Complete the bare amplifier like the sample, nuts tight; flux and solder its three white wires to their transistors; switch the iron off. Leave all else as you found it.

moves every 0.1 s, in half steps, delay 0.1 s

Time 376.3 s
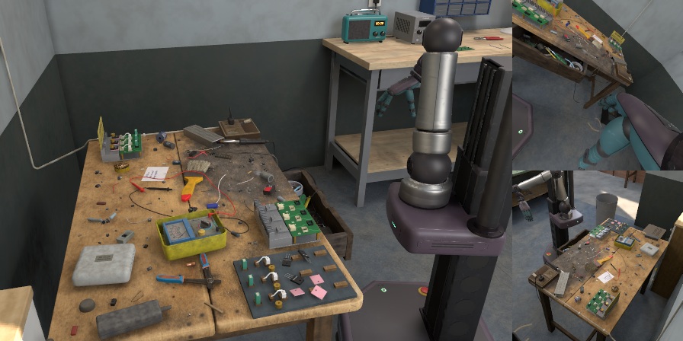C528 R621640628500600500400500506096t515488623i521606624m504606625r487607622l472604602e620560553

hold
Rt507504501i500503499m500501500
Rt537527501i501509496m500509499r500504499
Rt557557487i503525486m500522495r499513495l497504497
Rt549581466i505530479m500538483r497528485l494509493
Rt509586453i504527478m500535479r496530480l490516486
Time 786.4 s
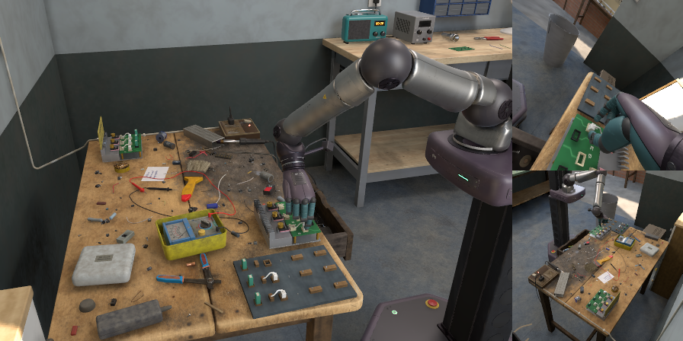C528 R528664494502600496519495402009t515530624i515565625m506543573r490541565l479540559e563557475

R501494498507492504500
Rl500499501
hold
hold
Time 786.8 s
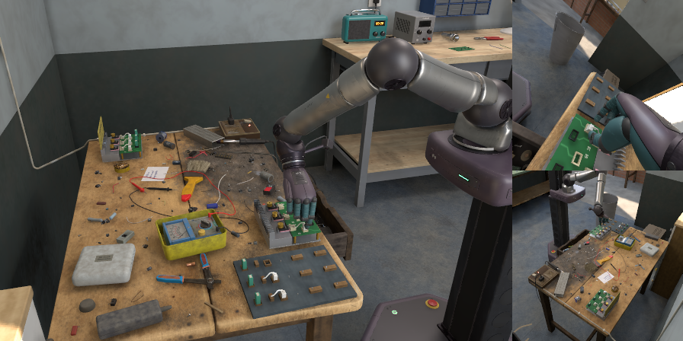C528 R528663494500600500523500403009t515530624i515565625m506543574r490540566l479539560e565556471

Rt500504500i500496500
R500502500
Ri500495500
Rt500503500i501495500
Rt500503500i501495500
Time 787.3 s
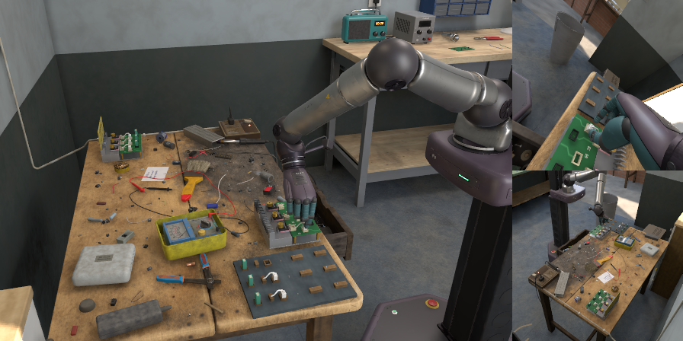C528 R527663493500600500523500403003t515533624i516560625m506543574r490540566l478539560e565556471

Rt500503500i501495500
Rt500503500i500495500
Rt500503500i500495500
Rt499503501i500496500
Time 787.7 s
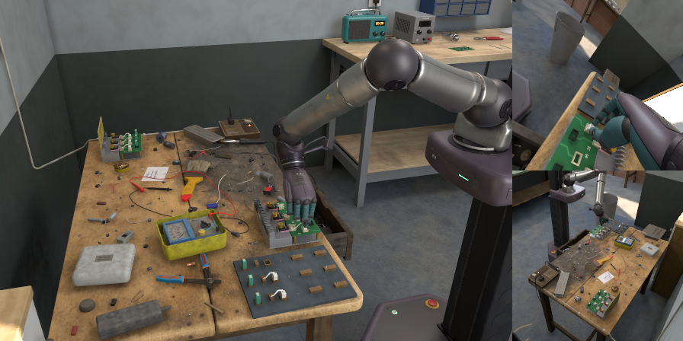C528 R527663493500600500523500403000t515537624i516554626m506543574r490540566l478539560e565556471

Rt500504500
Rt500503499i501495499l500501499
Rt501504498i501494498m500500497r500500497l501500498
Rt501506498i502492497l501500497
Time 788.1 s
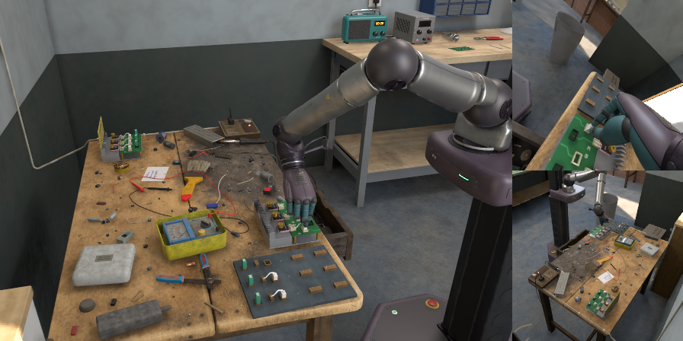C528 R527663493500600500523500403000t515538625i517552626m506543574r490540566l478539559e565556471

Rt501507498i501494498m500500497r500500497l501500497
Rt501506498i500497499m500500497r500501497
Rl500501498
hold
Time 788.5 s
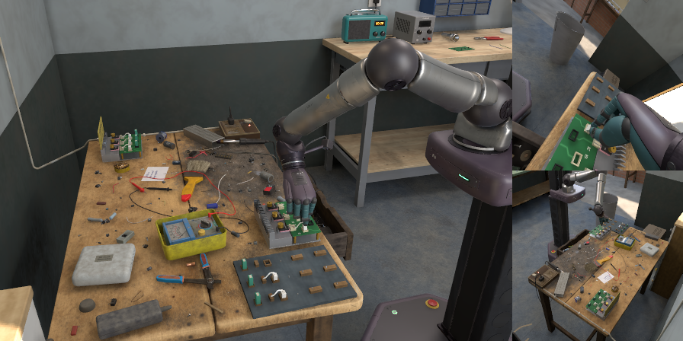C528 R527663493500600500523500403000t515537624i517550625m506543569r490541561l479540555e565556471

hold
R502504504
R502508504
R503512503
R503514503
R502518504
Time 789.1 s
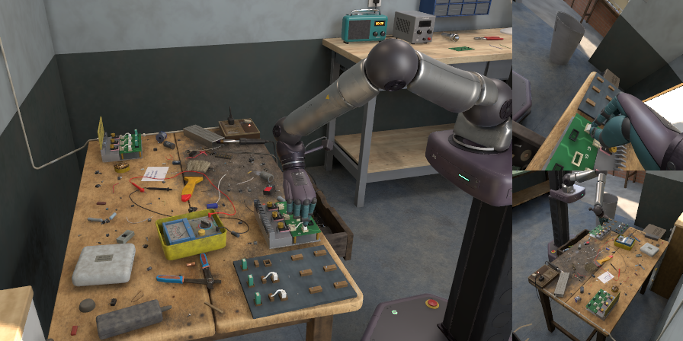C528 R528664493500600499523499403000t515537624i517550625m506543569r490541561l479540555e565557471

R502520504
hold
Ri501495498m500501499
Rt501506499r500501499
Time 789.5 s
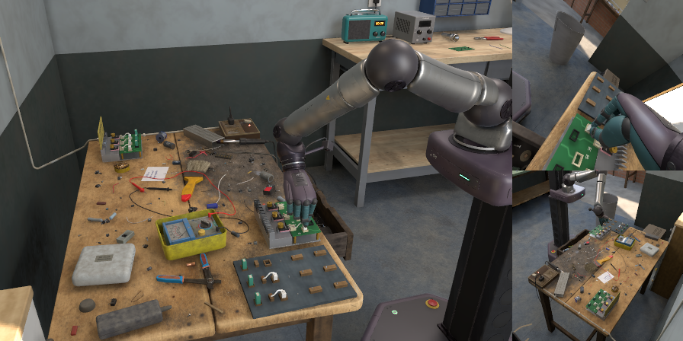C528 R528664493500600499523499403000t515537624i517550625m506543569r490541561l479540555e564557471

Rl500500499
hold
hold
R503522505501500498500
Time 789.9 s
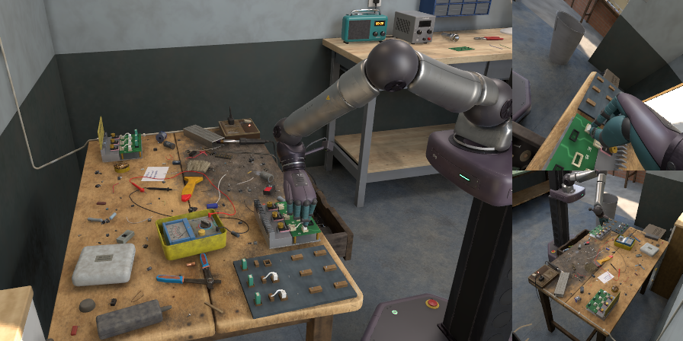C528 R528664493500600499523499403000t515537625i517549625m506544568r490542560l479540554e564557471

R503524505
R502528507
R502530507
hold
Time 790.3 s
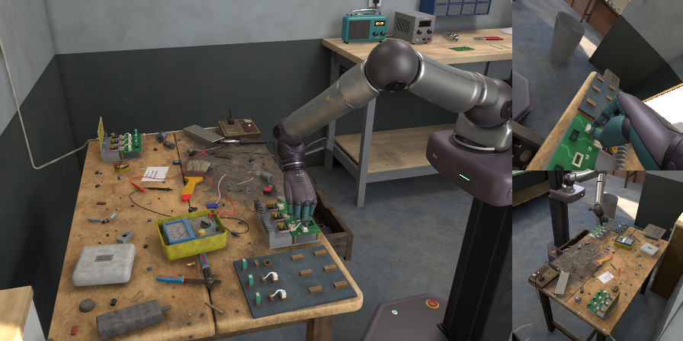C528 R528664493500600499523499403000t515537625i517549625m506544568r490542560l479540554e564557471

hold
hold
R500512506t500503499i500498499
R499498504t500499500i500501500
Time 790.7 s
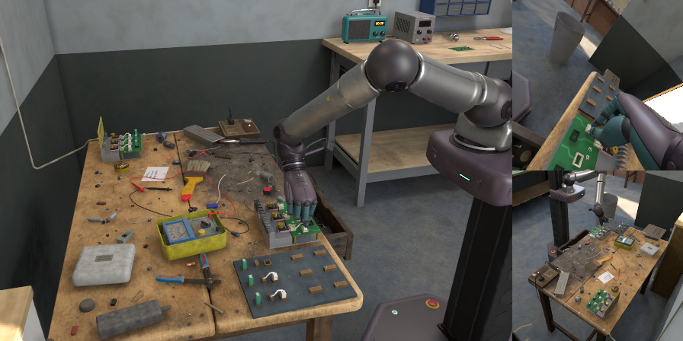C528 R528664493500600499523500403000t515537624i517549625m506544568r490542560l479540554e564557471

R499494504t500498500i500502501
Rt500496500i499504501
Rt500489500i498512501m500500502r500500502l500500501
Rt500489500i498518499m500499504r500499503l500499502
